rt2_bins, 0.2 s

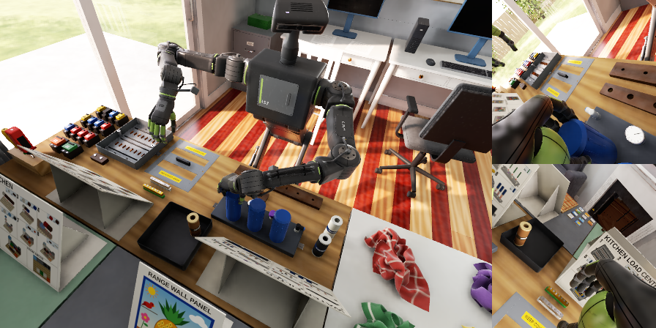R 427 -309 267, 0 -1 -100, 99 13 0, 52, tips 15 14 124, 21 81 126, 4 81 125, -12 81 122, -28 83 109. L 486 19 160, 0 0 -100, 46 89 0, 51, tips 16 -15 125, 21 -80 126, 4 -81 126, -13 -73 121, -28 -88 110. Base. Camera 964 266 891, -63 -28 -72, -45 89 5

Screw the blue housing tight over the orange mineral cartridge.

0 128 128 128 128 128 128 116 128 128 128 128 128 128 128 128 128 128 128 128 128 128 128 128 129 128 127 127 93 160 128 128 128 128 128 128 128 128 128 128 128 128 128 128 128 128 128 128
